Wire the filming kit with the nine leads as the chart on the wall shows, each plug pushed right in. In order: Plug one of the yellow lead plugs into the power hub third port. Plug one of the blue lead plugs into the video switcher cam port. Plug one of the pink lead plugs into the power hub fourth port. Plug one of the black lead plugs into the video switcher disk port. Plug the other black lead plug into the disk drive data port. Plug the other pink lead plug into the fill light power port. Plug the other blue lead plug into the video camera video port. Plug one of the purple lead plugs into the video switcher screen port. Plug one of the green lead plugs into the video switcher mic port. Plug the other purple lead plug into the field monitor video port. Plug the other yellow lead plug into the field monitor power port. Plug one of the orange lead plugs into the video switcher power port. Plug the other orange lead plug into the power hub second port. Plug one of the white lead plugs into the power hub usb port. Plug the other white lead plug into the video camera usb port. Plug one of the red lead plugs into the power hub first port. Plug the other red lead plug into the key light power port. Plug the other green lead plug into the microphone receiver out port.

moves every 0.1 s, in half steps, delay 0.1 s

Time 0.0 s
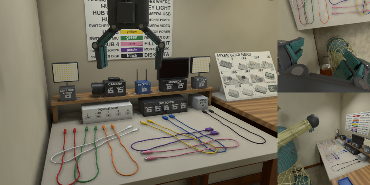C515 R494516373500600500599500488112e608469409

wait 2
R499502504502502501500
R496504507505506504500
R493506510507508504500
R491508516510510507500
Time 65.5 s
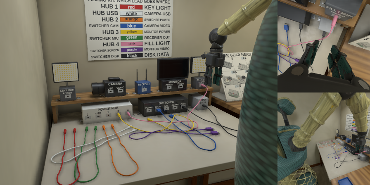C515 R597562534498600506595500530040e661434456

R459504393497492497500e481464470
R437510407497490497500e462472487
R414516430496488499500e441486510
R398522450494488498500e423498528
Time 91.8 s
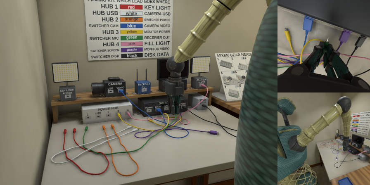C515 R544594515500600500596500529011e609444474

hold
hold
R500500500
hold
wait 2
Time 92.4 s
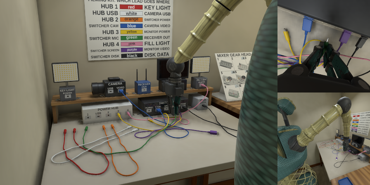C515 R544595515500600500596500529011e609444474

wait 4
R499498498
hold
hold
hold
R489500511
R478500525
R480500528
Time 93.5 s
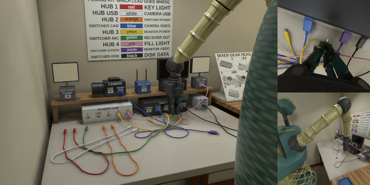C515 R543594516500600500596500529011e608445474

R487500525
R492498521
R493498519
R492500521
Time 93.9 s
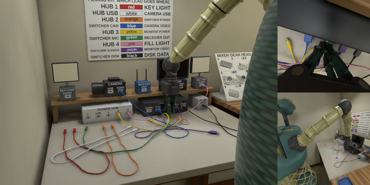C515 R540595522500600500596500529011e607448476

R492500523
R493500519
hold
hold
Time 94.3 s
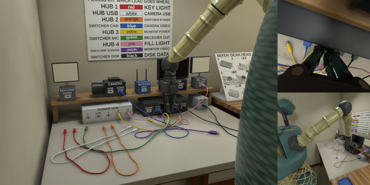C515 R539595524501600499596500529011e606450477

R496500507
R497500503502500501513
hold
hold
hold
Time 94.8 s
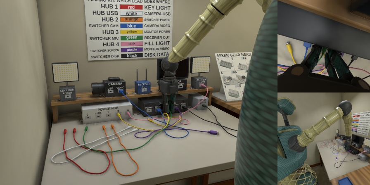C515 R539595525501600499596500529024e606450477

R501494496
R502482492
R505466483502500501506e521476485
R512458458e526460474
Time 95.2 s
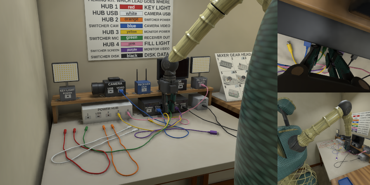C515 R539593524500600500596500529024e607448476

R520458435500498500500
R522466429498490499500
R523474434498480499500
R523486448500462500500
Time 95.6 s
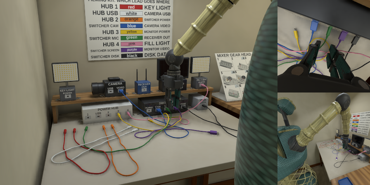C515 R543585512500600500595500532030e612439470

R523492461500442500504e552500500
R523496469500426500500e567516513
R524498474500416500507e572524516
R526500474500412500500e572528516
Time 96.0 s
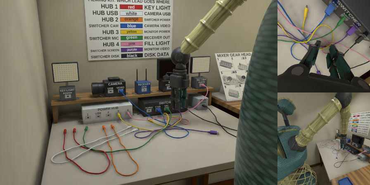C515 R548582503499600501574500568030e623437468

R524498474500412500509e573530514
R524498474500412500500e571532514
R524498474499412502504e570534511
R524500474499412502500e568536509
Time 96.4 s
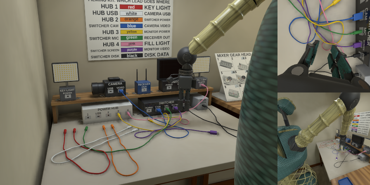C515 R553582497498600500515500599039e640443471

R525498472500412500503e564538508
R524498474500412500500e560538507
R524498474498412501500e557534504
R524498474498412501503e553536503
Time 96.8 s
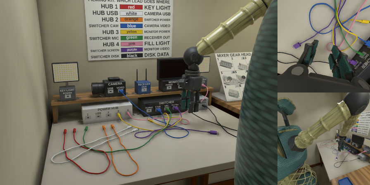C515 R559582491498600499449500586044e654451473

R525498472498412499505e549534501
R524500474500412500500e543532502
R524500474498412499500e542530499
R524500474498412499500e537530500
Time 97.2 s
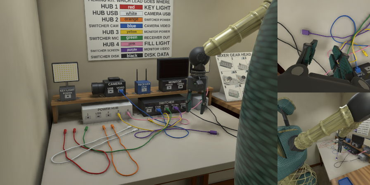C515 R564582485498600496406500535049e665459473

R524502474498412499500e534528499
R524508474498414499500e527524499
R522514473498416499500e520526502
R522518475499418498500e520522503
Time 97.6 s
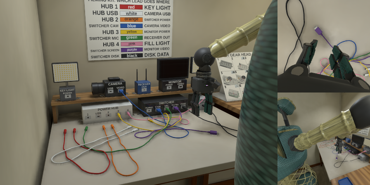C515 R570582480501600495405500469049e673465473

R521522477501422498500e513520504
R518522480500434500500e512518501
R514516485498448499500e508512500
R510510488499464498500e503510503
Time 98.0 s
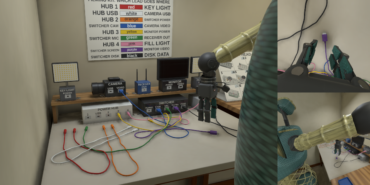C515 R574587475504600497438500422049e677470473

R506506493501478498500e501506502
R503504497500490500500e502500501
hold
hold
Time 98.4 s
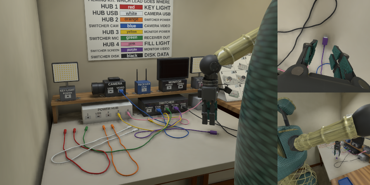C515 R576589473505600497454500411049e677471474

hold
R497518497500486500479
R497536495500474500500
R499546496500478500500
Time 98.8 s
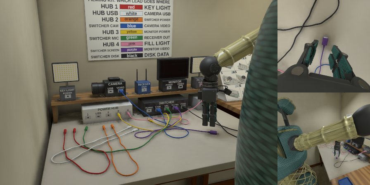C515 R576592473505600497461500408035e676471474

R499548496500486500500e481516517
R501538498500492500500
R500524500
hold
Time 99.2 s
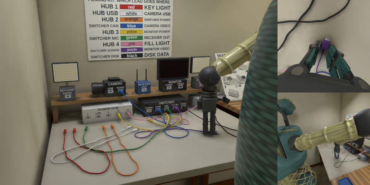C515 R576601473506600498470500405028e671474478

R499504498500500500490
R499504498500500500490
R501504498500500500490
R500504500500500500490
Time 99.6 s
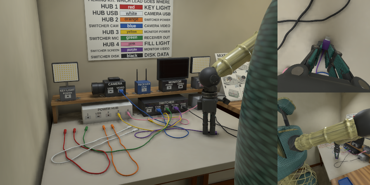C515 R576601472505600498470500405020e671474478

R500504500500500500490
R500504500500500500490
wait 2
R500482500
R500458500e521490485
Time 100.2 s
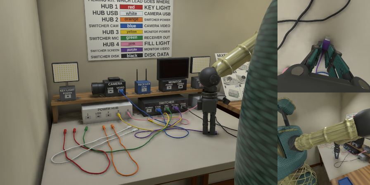C515 R576601472505600498470500405019e671474478

R500428500e536484475
R499410498e538476469
R499404498499502498500e533474470
R498410499499504498500e528476473
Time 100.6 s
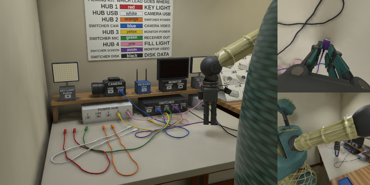C515 R576587473505600498470500405019e678471473

R498426506501514498500
R499444510501526498500
R497468518498546499500
R494488527500564500500e497488497
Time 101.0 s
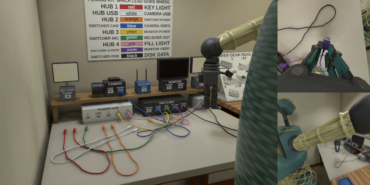C515 R576572473505600498463500407019e683466468

R495496534500576500500e492488498
R493498533500580500500e490486497
R493498531502580501500e490484497
R495498532502580501500e488482497
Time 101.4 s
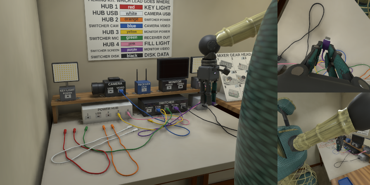C515 R575569481503600494418499443019e682464467

R495498534500582500500e488482497
R495498534500582500500e487480494
R493498533500582500500e485478496
R493498533502582501500e483476495
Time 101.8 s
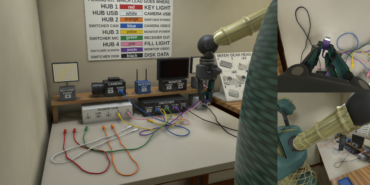C515 R574569487500600493400500495019e679459466

R495500534502580499500e479472494
R495498534500580500500e475470493
R495498532500582500500e473468492
R495498534500582500500e469466493
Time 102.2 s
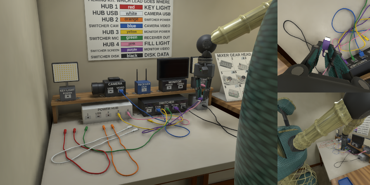C515 R573569495497600495416500554019e674453465

R495498534500582500500e465462492
R493498533502582501500e460462493
R495498532502582499500e455460491
R495498534501582498500
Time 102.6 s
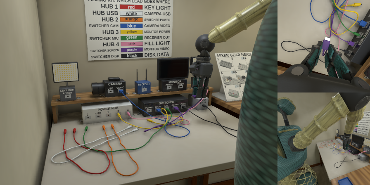C515 R571569503494600498472500596019e667446464

R495498534500580500500
R495498534502580501500e443460488
R495496534502582501500e439462489
R495498532500582500500e432464489
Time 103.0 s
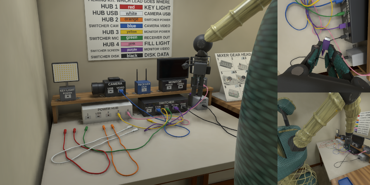C515 R570569510494600501526501597019e655437461

R493498533500580500500e428466490
R495500534501576498500e428472490
R493498540501566498500e435482496
R489498545502554501500e443494505
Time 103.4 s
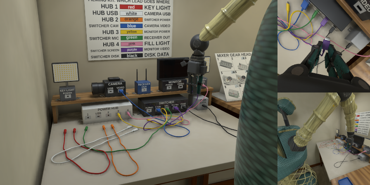C515 R569569519497600504582500558019e639430460

R485498554502538501500
R484500558500522500500
R487500546500510500500
R492500529
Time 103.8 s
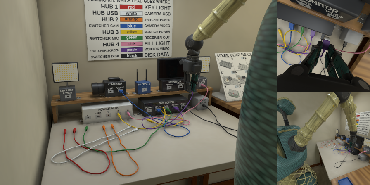C515 R567569530499600505595500530019e629431462

R497498512
hold
R498498499
hold
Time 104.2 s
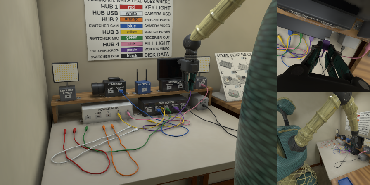C515 R566569534499600505596500529019e628432464

hold
hold
hold
hold
R490498512
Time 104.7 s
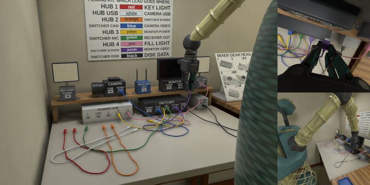C515 R565569535499600505596500529019e628432464

R481498522
R481500524
R486500521
R491498518e499512510
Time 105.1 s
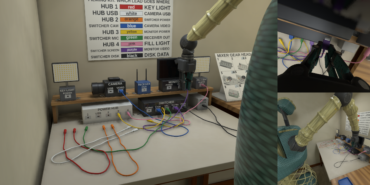C515 R563569539499600505596500529019e625434466

R495498519
R495498519502500501500
R492500521
R493500519
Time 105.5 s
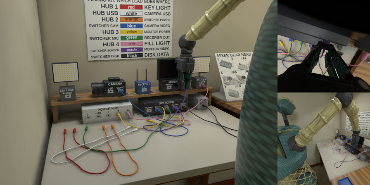C515 R561569542499600504596500529019e625437468

hold
hold
R498500508
R499500504502500501513
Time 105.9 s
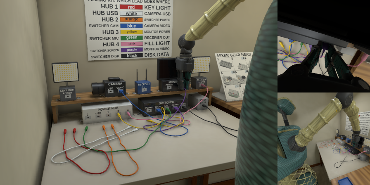C515 R561569543499600504596500528019e624437469

hold
hold
R499498498502498501500
R499494496
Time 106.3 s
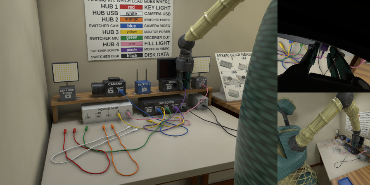C515 R561569543499600505596500529032e624437469

R502482492
R504472485500500500503
R510468465
R513474447500500500503e523466469
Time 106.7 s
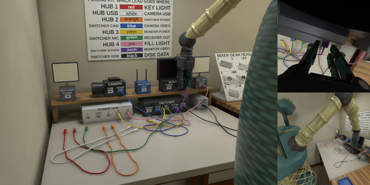C515 R562565541498600505596500529035e626435466

R511482432e522466467
R502492426500496500500
R473500434500490500500
R442506448498484499505
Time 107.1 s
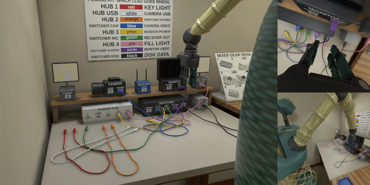C515 R563562528498600506595500530038e630427459

R416512458499480498500e450504507
R403514462500478500503
R399514461500476500500
R401514462500476500500
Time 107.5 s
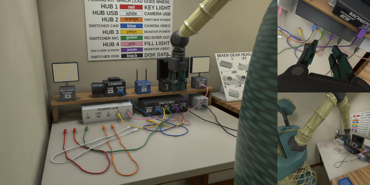C515 R544564517498600505589500546046e619426459

R402524464499474502500e441524519
R408536472499472502500e445534526
R420548482499470502500
R432556485499470502500
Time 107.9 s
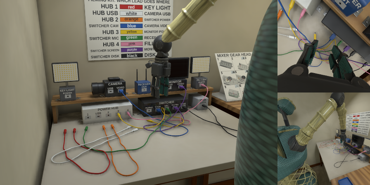C515 R523570510497600505578499563046e604431462

R444554491499474502500
R460548495499480502500
R473534499499486502500
R484520498500490500500
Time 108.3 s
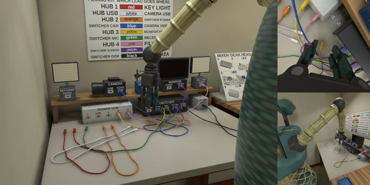C515 R512582508496600503565500576046e593440468

R492508498
hold
hold
R496512501501500502474
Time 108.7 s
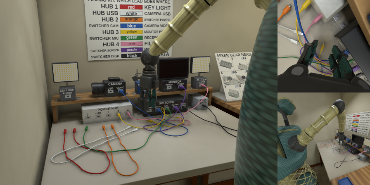C515 R511584508496600503563500578046e591443469

R491528502
R494548500e479528515
R501562498e476534518
R503562497e477532514
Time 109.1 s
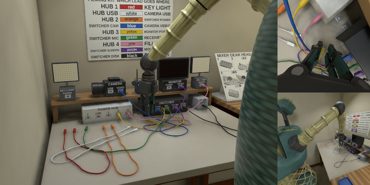C515 R509592508495600504563500578020e588446471

R503548497500500500500
R508526492
R517510484
R522502481
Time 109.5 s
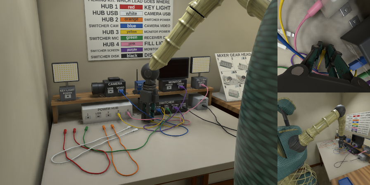C515 R511601507495600503563500578020e585451473

R524502480
R519502483
R516502488
R508502492500500500480
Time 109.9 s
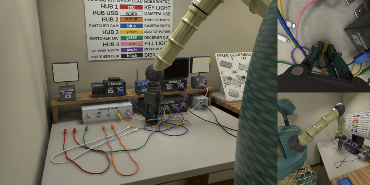C515 R516601503495600504563500578020e586448472

hold
hold
R500502500
hold
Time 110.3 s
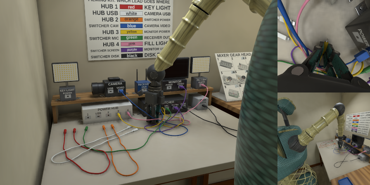C515 R516601503495600504563500578011e586448471

hold
hold
hold
R493488504
R485472510
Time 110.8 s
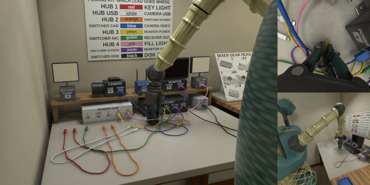C515 R516601503495600504563500578011e586448471

R481458515500502500500
R484452518500506500500e518488497
R497446520500514500500e521480493
R509442521500522500500e521470485
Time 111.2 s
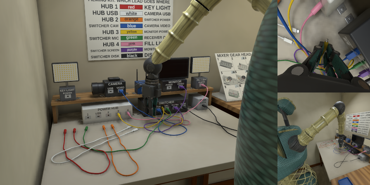C515 R513592507495600504565500576011e588445471

R519438522500530500500e522464479
R527438522500534500500e525462476
R539446523500534500500e529464477
R549454524501532498500e533468480
